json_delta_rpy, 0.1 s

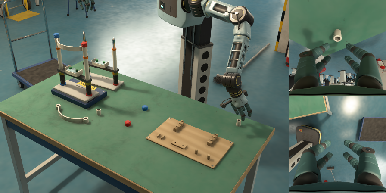R 429 -498 1051, 0 0 -100, 29 -96 0, 29, tips 18 -23 131, 19 23 131, -19 23 131, -19 -22 131. L 86 676 808, -41 8 -91, -19 -98 0, 37, tips 19 27 131, 19 -27 131, -19 -27 131, -19 27 131. Base. Camera 1188 1710 1787, -40 -75 -52, -88 47 0

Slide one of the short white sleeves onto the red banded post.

{}
